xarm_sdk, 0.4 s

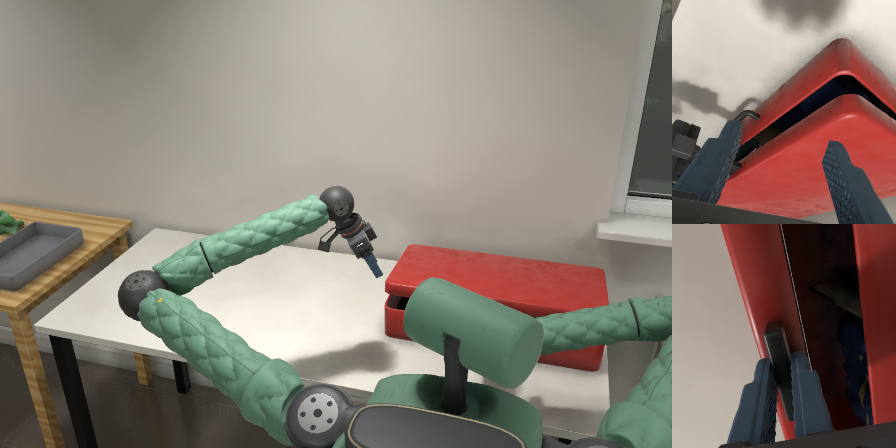R 699 8 164, 99 1 -12, -12 0 -99, 12. L 628 304 281, 20 -41 -89, 88 47 -2, 59. Base. Camera -812 -110 1146, 84 30 -44, 33 -95 -3
right.set_servo_cartesian([699.0, 7.7, 164.3, -96.7, -0.1, -89.4])
right.set_gripper_position(94)
left.set_servo_cartesian([628.4, 304.2, 280.6, -178.5, 27.2, 118.8])
left.set_gripper_position(460)
base.move(0.0, 0.0, 0.0)

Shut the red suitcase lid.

right.set_servo_cartesian([699.3, 8.8, 155.8, -95.1, -0.3, -89.5])
right.set_gripper_position(72)
left.set_servo_cartesian([628.7, 304.1, 280.4, -178.5, 27.1, 118.8])
